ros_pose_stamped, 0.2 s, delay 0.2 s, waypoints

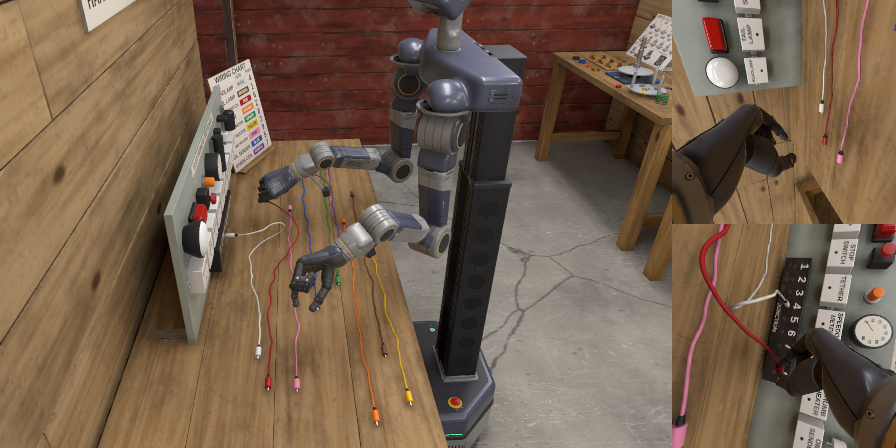R 546 -105 914, 61 -48 -63, 62 79 0, 2, tips 15 35 124, 16 59 126, 6 45 63, -10 43 56, -22 42 51. L 421 491 973, 33 69 -65, -90 43 0, 13, tips 15 -27 124, 15 -66 125, 6 -44 74, -10 -40 66, -21 -39 60. Base. Camera 408 1407 1733, -5 -85 -52, -100 6 0
right_pose: {position: {x: 0.5459, y: -0.1045, z: 0.9135}, orientation: {x: 0.294, y: 0.855, z: -0.141, w: 0.404}}
right_gripper: {position: 0.0019}
right_thumb: {thumb_x: 0.0149, thumb_y: 0.0349, thumb_z: 0.1243}
right_index: {index_x: 0.0157, index_y: 0.0585, index_z: 0.1256}
right_middle: {middle_x: 0.0065, middle_y: 0.0452, middle_z: 0.0633}
right_ring: {ring_x: -0.0103, ring_y: 0.0430, ring_z: 0.0564}
right_little: {little_x: -0.0220, little_y: 0.0417, little_z: 0.0512}
left_pose: {position: {x: 0.4205, y: 0.4913, z: 0.9729}, orientation: {x: -0.487, y: 0.766, z: 0.224, w: 0.355}}
left_gripper: {position: 0.0127}
left_thumb: {thumb_x: 0.0150, thumb_y: -0.0272, thumb_z: 0.1244}
left_index: {index_x: 0.0151, index_y: -0.0660, index_z: 0.1252}
left_middle: {middle_x: 0.0062, middle_y: -0.0438, middle_z: 0.0742}
left_ring: {ring_x: -0.0099, ring_y: -0.0405, ring_z: 0.0658}
left_little: {little_x: -0.0213, little_y: -0.0390, little_z: 0.0597}
base: {forward: 0.0000, left: 0.0000, turn_left: 0.000}

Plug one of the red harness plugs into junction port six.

right_pose: {position: {x: 0.5642, y: -0.0622, z: 0.9170}, orientation: {x: 0.166, y: 0.890, z: -0.079, w: 0.417}}
right_gripper: {position: 0.0000}
right_thumb: {thumb_x: 0.0169, thumb_y: 0.0519, thumb_z: 0.1183}
right_index: {index_x: 0.0187, index_y: 0.0415, index_z: 0.1195}
right_middle: {middle_x: 0.0064, middle_y: 0.0451, middle_z: 0.0639}
right_ring: {ring_x: -0.0103, ring_y: 0.0430, ring_z: 0.0554}
right_little: {little_x: -0.0214, little_y: 0.0416, little_z: 0.0520}
left_pose: {position: {x: 0.4210, y: 0.4915, z: 0.9725}, orientation: {x: -0.493, y: 0.762, z: 0.223, w: 0.355}}
left_gripper: {position: 0.0126}
left_thumb: {thumb_x: 0.0148, thumb_y: -0.0268, thumb_z: 0.1241}
left_index: {index_x: 0.0144, index_y: -0.0663, index_z: 0.1250}
left_middle: {middle_x: 0.0060, middle_y: -0.0435, middle_z: 0.0740}
left_ring: {ring_x: -0.0100, ring_y: -0.0409, ring_z: 0.0660}
left_little: {little_x: -0.0209, little_y: -0.0389, little_z: 0.0606}
base: {forward: 0.0001, left: -0.0001, turn_left: 0.000}
